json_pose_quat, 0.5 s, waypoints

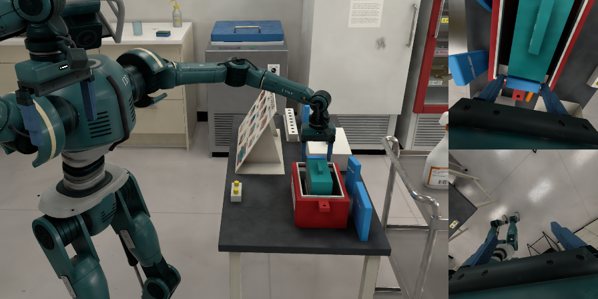R 345 -335 571, 0 0 -100, 0 -100 0, 110. L 528 523 141, 1 0 -100, -90 -44 -1, 76. Base. Camera 939 -801 880, -45 76 -46, 87 50 -2
{"right": {"position": [0.345, -0.335, 0.571], "rotation": [0.000, -1.000, 0.000, 0.000], "gripper": 0.110}, "left": {"position": [0.528, 0.523, 0.141], "rotation": [0.003, -0.849, 0.528, -0.001], "gripper": 0.076}, "base": [0.000, 0.000, 0.000]}

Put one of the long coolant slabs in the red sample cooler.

{"left": {"position": [0.528, 0.523, 0.183]}}
